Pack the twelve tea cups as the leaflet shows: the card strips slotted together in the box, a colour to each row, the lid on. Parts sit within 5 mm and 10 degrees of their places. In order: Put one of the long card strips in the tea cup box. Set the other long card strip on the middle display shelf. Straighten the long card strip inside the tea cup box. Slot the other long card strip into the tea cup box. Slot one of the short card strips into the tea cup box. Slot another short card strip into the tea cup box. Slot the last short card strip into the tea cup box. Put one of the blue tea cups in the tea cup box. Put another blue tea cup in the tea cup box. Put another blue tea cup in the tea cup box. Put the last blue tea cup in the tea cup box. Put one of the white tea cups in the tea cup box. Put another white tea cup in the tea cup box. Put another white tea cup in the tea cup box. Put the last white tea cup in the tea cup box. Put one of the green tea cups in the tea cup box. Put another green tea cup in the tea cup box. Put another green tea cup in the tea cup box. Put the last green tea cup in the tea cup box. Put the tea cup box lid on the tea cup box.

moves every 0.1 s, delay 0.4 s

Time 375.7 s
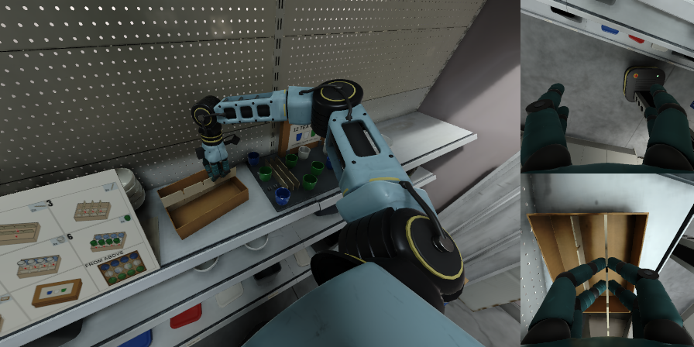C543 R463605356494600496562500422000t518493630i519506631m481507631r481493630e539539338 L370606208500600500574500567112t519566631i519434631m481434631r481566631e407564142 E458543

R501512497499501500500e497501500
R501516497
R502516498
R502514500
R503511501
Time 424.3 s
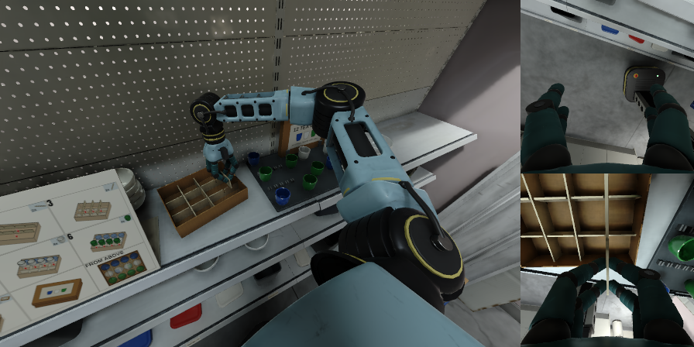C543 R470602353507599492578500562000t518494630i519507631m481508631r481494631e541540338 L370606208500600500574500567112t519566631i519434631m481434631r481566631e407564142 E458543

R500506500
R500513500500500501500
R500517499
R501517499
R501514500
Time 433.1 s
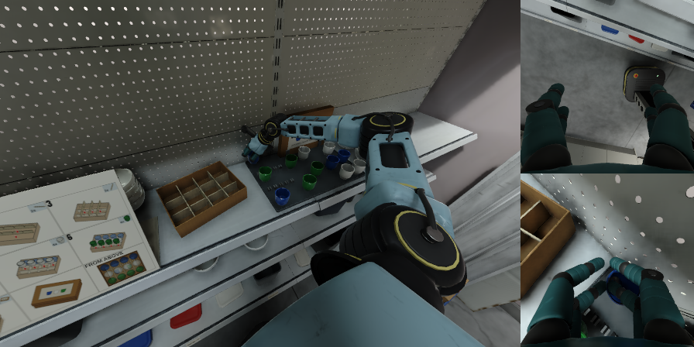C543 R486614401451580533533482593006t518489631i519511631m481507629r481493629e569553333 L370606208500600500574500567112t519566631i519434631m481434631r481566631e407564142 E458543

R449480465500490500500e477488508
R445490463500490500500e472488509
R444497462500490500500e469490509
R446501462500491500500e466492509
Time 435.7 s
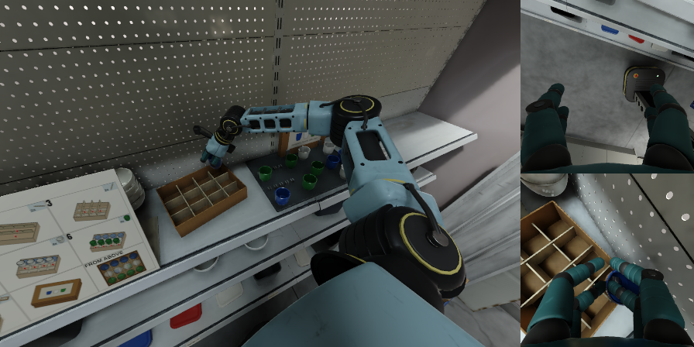C543 R450604378444580521511482598006t518489631i519511631m481507629r481493629e552547338 L370605208500600500574500567112t519566631i519434631m481434631r481566631e407564142 E458543

R502517499
R501508499500500500500
hold
hold
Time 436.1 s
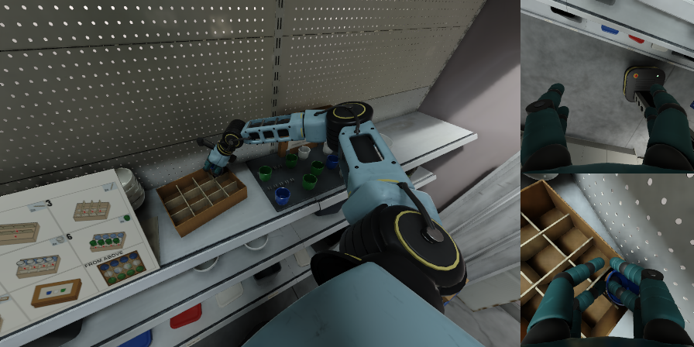C543 R451616377445581521511482598006t518489631i519511631m481507629r481493629e550551339 L370605208500600500574500567112t519566631i519434631m481434631r481566631e407564142 E458543

hold
Rm500509501r500494501
Rm500511501r500490502
Rr500487502
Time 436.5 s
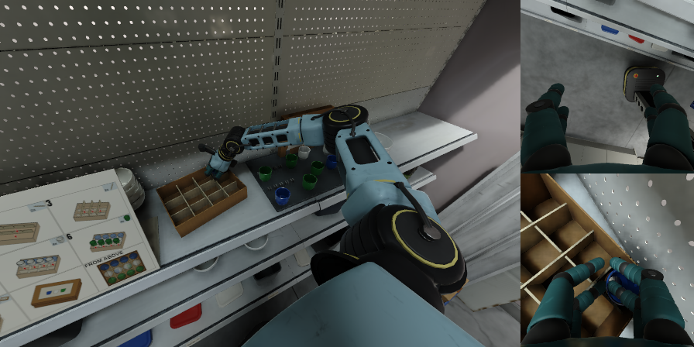C543 R451620377445581521510482598006t518489631i519511631m481507629r481493629e549552339 L370605208500600500574500567112t519566631i519434631m481434631r481566631e407564142 E458543

Rm500507500r500492501
Rm500501500r500495501
Rm500498500r500498502
Rm500497500r500501502
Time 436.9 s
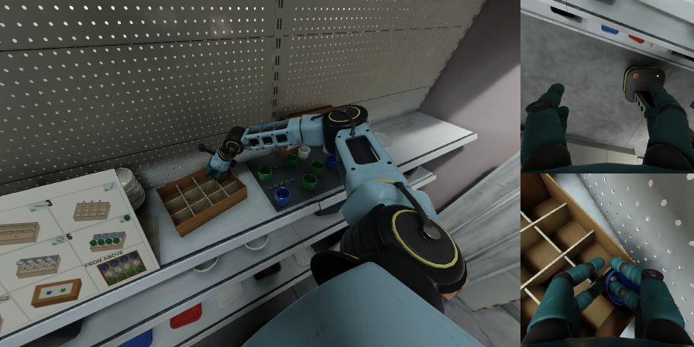C543 R451620377445581521510482598006t518489631i519511631m481512629r481489629e549552339 L370605208500600500574500567112t519566631i519434631m481434631r481566631e407564142 E458543

Rr500504502
Rr500506501
Rr500506500
Rr500503499
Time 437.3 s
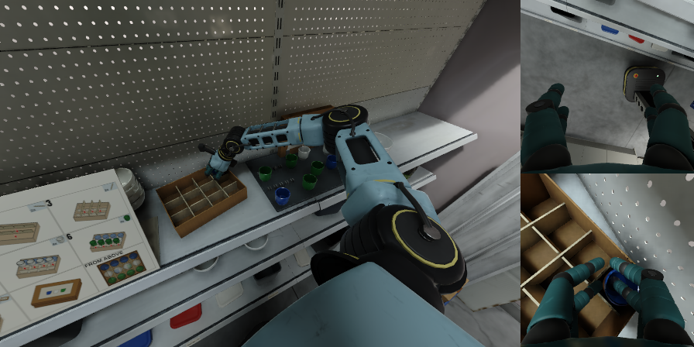C543 R451620377445581521510482598006t518489631i519511631m481516630r481486630e549552339 L370605208500600500574500567112t519566631i519434631m481434631r481566631e407564142 E458543

Rr500499498
Rr500497498
Rr500497499
R501497499t500497500i500503500m500500501r500495501
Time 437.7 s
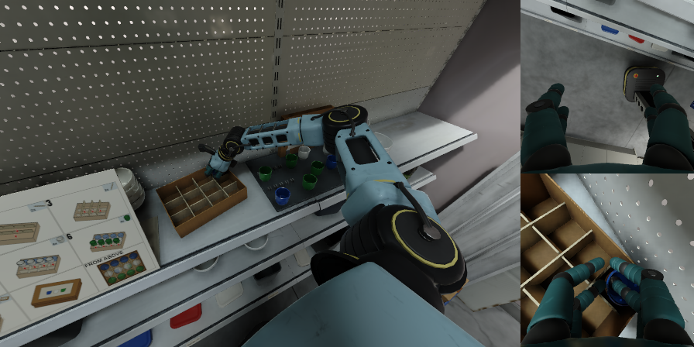C543 R451620377445581521510482598006t518489631i519511631m481515630r481491631e549552339 L370605208500600500574500567112t519566631i519434631m481434631r481566631e407564142 E458543

R501488500
R502475500
R506460500500502501500r500499501
R514450501500504501500
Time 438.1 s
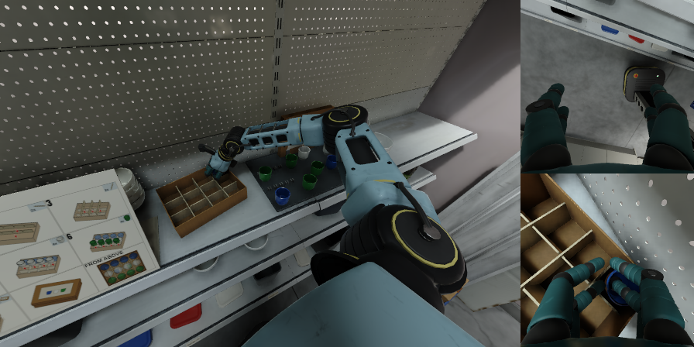C543 R451620377445581521510482598006t518489631i519511631m481515630r481489629e549552339 L370605208500600500574500567112t519566631i519434631m481434631r481566631e407564142 E458543

R531452503500506500500e531485492
R549460507500507500500e543491488
R563473509500508500500e552499483
R571485510500508500500
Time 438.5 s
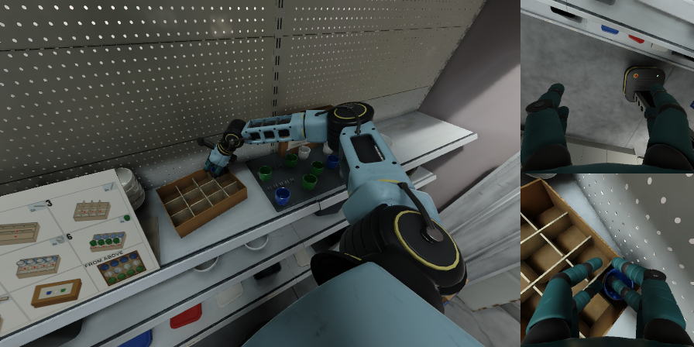C543 R452612377445581522511482598012t518486631i519514631m481515631r481486631e551550339 L370605208500600500574500567112t519566631i519434631m481434631r481566631e407564142 E458543

R575494510499508500500
R576498511499508499500
R577500510499508499500
R577500510500508499500
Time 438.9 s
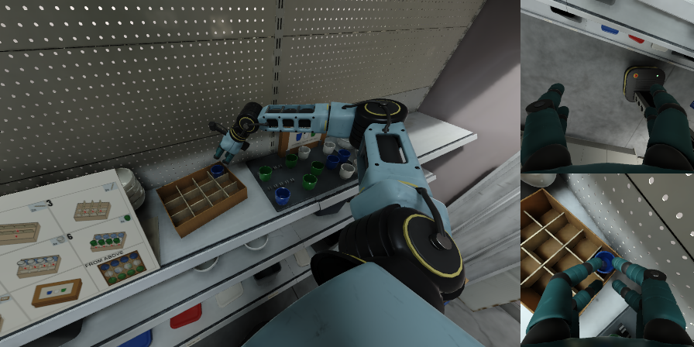C543 R466600380446580526519481596012t518486631i519514631m481515631r481486631e563547336 L370606208500600500574500567112t519566631i519434631m481434631r481566631e407564142 E458543

R577500510500508499500
R577501510500508499500
R577501510500508499500
R577501511500508499500e527521464
